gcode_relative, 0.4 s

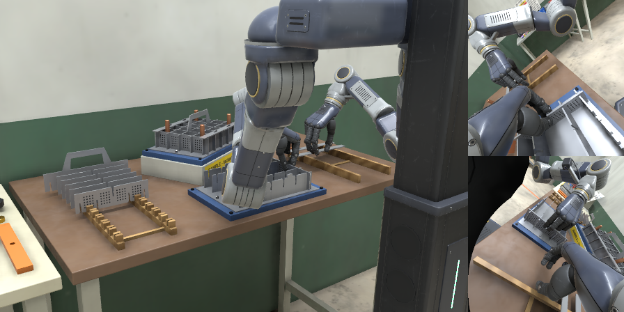R 457 -274 76, -1 0 -100, 1 100 0, 32, tips 15 23 125, 23 70 125, 6 70 125, -10 40 67, -22 39 60. L 417 -107 64, -3 -4 -100, 3 100 -4, 0, tips 15 -40 124, 23 -52 126, 6 -51 124, -10 -40 61, -19 -34 62. Base. Camera -590 765 505, 79 -54 -30, -56 -83 0

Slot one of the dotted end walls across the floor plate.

T1 G91 G1 X0.0 Y0.0 Z0.0 A0.0 B0.0 C0.0 S32.3
T2 G91 G1 X0.0 Y-0.4 Z-2.9
T2 M100 (thumb) -1.9 6.1 5.7
T2 M100 (index) 1.3 -4.0 2.6
T2 M100 (middle) 0.0 -2.8 2.0
